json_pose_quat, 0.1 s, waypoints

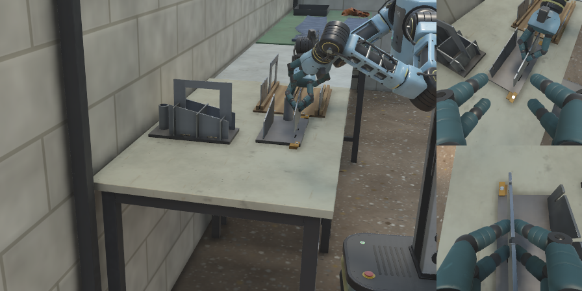R 440 211 91, 8 59 -81, 99 -10 3, 0, tips 19 -3 129, 19 10 130, -19 9 129, -19 -5 128. L 431 393 228, 31 -70 -64, -91 -40 0, 50, tips 18 33 131, 19 -33 131, -19 -33 131, -19 33 131. Base. Camera 452 1984 597, 13 -93 -35, -99 -14 1
{"right": {"position": [0.440, 0.211, 0.091], "rotation": [0.198, -0.703, -0.639, -0.240], "gripper": 0.000, "thumb": [0.019, -0.003, 0.129], "index": [0.019, 0.010, 0.130], "middle": [-0.019, 0.009, 0.129], "ring": [-0.019, -0.005, 0.128]}, "left": {"position": [0.431, 0.393, 0.228], "rotation": [0.230, 0.760, -0.495, 0.354], "gripper": 0.050, "thumb": [0.018, 0.033, 0.131], "index": [0.019, -0.033, 0.131], "middle": [-0.019, -0.033, 0.131], "ring": [-0.019, 0.033, 0.131]}, "base": [0.000, 0.000, 0.000]}

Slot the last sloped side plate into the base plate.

{"right": {"position": [0.438, 0.211, 0.089], "rotation": [0.187, -0.702, -0.641, -0.247], "thumb": [0.019, 0.018, 0.115], "index": [0.019, -0.025, 0.105], "middle": [-0.019, -0.021, 0.108], "ring": [-0.019, 0.023, 0.108]}, "left": {"position": [0.430, 0.392, 0.228], "gripper": 0.051, "thumb": [0.018, 0.034, 0.131], "index": [0.019, -0.034, 0.131]}}
